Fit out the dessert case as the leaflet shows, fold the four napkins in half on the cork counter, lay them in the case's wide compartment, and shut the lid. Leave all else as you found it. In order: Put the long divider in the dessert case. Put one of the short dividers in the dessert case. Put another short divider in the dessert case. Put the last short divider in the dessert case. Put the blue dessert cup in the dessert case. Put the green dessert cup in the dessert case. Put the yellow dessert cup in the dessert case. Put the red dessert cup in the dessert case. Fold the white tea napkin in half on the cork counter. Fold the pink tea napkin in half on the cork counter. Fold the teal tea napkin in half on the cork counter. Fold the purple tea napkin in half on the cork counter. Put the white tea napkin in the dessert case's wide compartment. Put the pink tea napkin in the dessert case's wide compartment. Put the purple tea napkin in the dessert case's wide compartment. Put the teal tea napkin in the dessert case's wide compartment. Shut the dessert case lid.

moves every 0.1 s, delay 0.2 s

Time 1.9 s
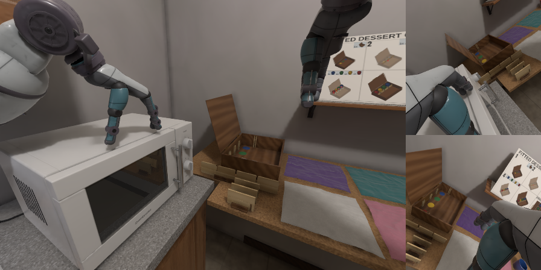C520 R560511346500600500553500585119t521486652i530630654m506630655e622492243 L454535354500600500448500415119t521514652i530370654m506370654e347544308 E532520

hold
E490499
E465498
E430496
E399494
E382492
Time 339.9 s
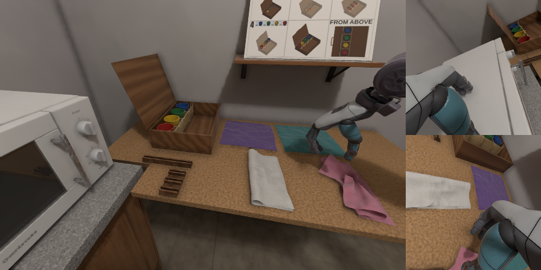C532 R602579353529595488444527578060t521518653i530598655m506598655e671539252 L378529287500600500521500402119t521514652i530370654m506370654e333538180 E488531

R510500498504512500500e503492487
R510500497504511500500e502493488
R509500497503511501500e502493488
R510500497503511501500e502494488
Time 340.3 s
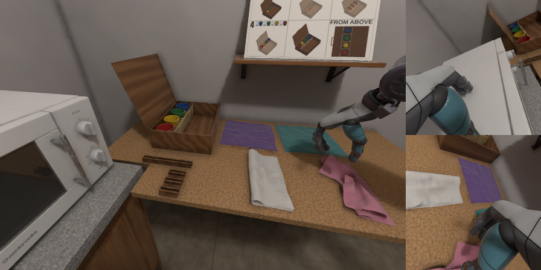C532 R605579352528595488458523588060t521518653i530598655m506598655e672536248 L378529287500600500521500402119t521514652i530370654m506370654e333538180 E488531

R510501497504510501500e502497487
R510501497504510501500e503500486
R510502496504510502500e502499486
R509502496504510502500e502498486
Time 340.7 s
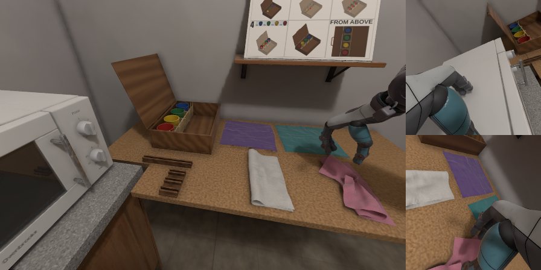C532 R609579351525596488470519594060t521518653i530598655m506598655e673534242 L378529287500600500521500402119t521514652i530370654m506370654e333538180 E488531

R509503496503509502500e502500487
R509503496503509502500e502504488
R508504496503509503500e502504487
R507504496504509503500e501503488
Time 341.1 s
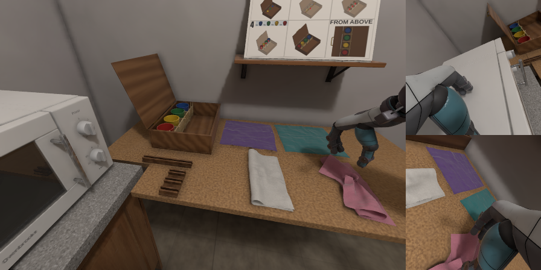C532 R612580350521597490484513598060t521518653i530598655m506598655e673533237 L378529287500600500521500402119t521514652i530370654m506370654e333538180 E488531

R507504496503508503500e501503489
R506503497503507503500e501505490
R505504497503507503500e501505490
R505505497503507503500e501506490
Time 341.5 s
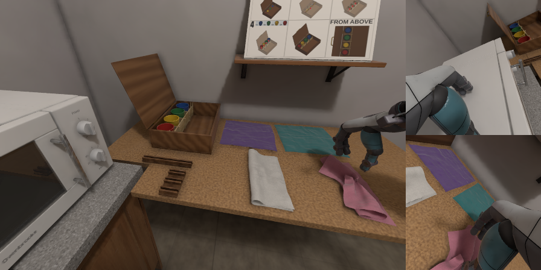C532 R615581348516598492496508600060t521518653i530598655m506598655e674535231 L378529287500600500521500402119t521514652i530370654m506370654e333538180 E488531

R505504497503506503500e501504489
R504504497503506503500e501506490
R503504497502505502500e501505492
R503504498502505503500e500505494
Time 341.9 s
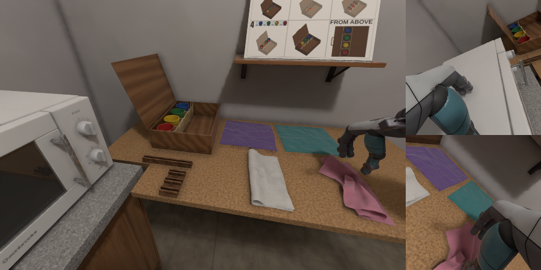C532 R618583347511599495506504600060t521518653i530598655m506598655e675537227 L378529287500600500521500402119t521514652i530370654m506370654e333538180 E488531

R502504498502505503500e500504494
R502503498502504502500e501507493
R501503498502503502500
R501503498501503502500
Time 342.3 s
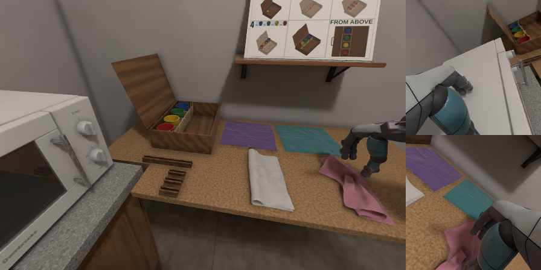C532 R619585346507600497513502599060t521518653i530598655m506598655e675539224 L378529287500600500521500402119t521514652i530370654m506370654e333538180 E488531

R501503499501503502500
R501502499501502501500e500504497
R501502499501502501500e500507498
hold
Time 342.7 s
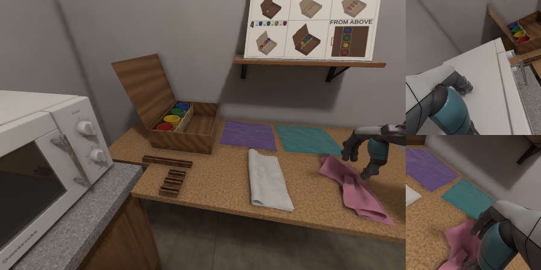C532 R619586345504600499518500598060t521518653i530598655m506598655e675540222 L378529287500600500521500402119t521514652i530370654m506370654e333538180 E488531

R501500500501501501500
R500501500
hold
hold
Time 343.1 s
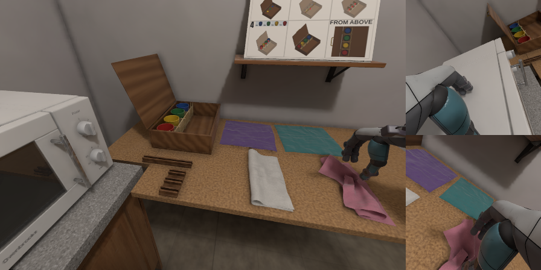C532 R619587345503600500520499598060t521518653i530598655m506598655e675542221 L378529287500600500521500402119t521514652i530370654m506370654e333539180 E488531

hold
R500503499499500500500t500503500i500498500m500498500
R500507499498500501500t500506500i500495500m500495500
R500511499497500501500t500506500i500495500m500495500
R500513499497500501500t501500500i500499500m500499500
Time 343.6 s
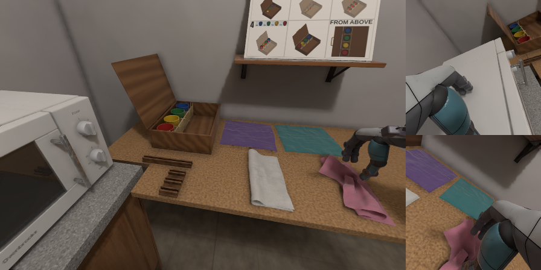C532 R619587345502600500520499598059t521518653i530598655m506598655e675542221 L378529287500600500521500402119t521514652i530370654m506370654e333538180 E488531

R500515499497500501500t500504500i500497500m500499500
R500514499497500501500t500501500i500498500m500498500
R500512499m500499500
R500509499499500500500t500507499i500495499m500496499
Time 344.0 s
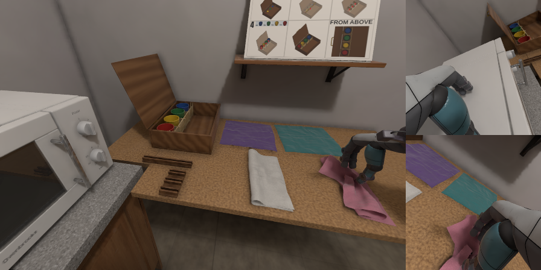C532 R619592345501600497520503598051t522523653i530594655m506594655e675542222 L378529287500600500521500402119t521514652i530370654m506370654e333538180 E488531

R500509500t500501500i500499500m500499500
R500508500t500499500
R500509500i500502500
R500508500
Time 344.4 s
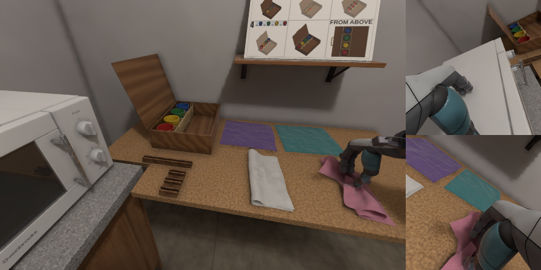C532 R619597344500600494520506598042t522528653i530589654m506591654e675541223 L378529287500600500521500402119t521514652i530370654m506370654e333538180 E488531

R500507500
R500505500
R500503500
hold
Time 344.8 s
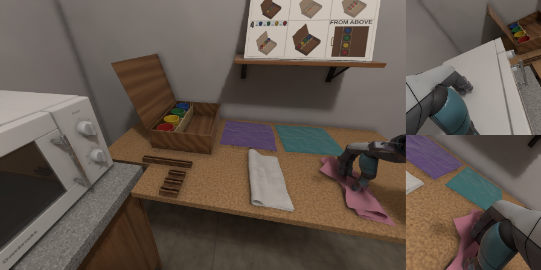C532 R619600344500600494520506598046t521525653i530591654m506591655e675541222 L378529287500600500521500402119t521514652i530370654m506370654e333538180 E488531

hold
Rt500502500i500499500m500498500
Rt500505500i500496500m500495500
hold
Rt500504500i500496500m500495500
